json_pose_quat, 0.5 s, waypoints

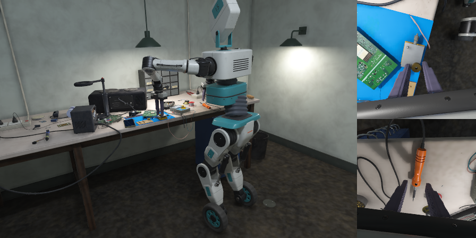R 425 -227 77, 36 -14 -92, 37 93 0, 46. L 457 261 49, -1 0 -100, -99 -16 1, 31. Base. Camera -920 1299 566, 71 -63 -31, -67 -74 -4
{"right": {"position": [0.425, -0.227, 0.077], "rotation": [0.191, 0.185, 0.963, -0.036], "gripper": 0.046}, "left": {"position": [0.457, 0.261, 0.049], "rotation": [0.001, 0.762, -0.647, -0.004], "gripper": 0.031}, "base": [0.000, 0.000, 0.000]}

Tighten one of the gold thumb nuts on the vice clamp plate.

{"right": {"position": [0.425, -0.227, 0.078]}, "left": {"position": [0.458, 0.261, 0.050], "rotation": [0.002, 0.794, -0.608, 0.000], "gripper": 0.000}}
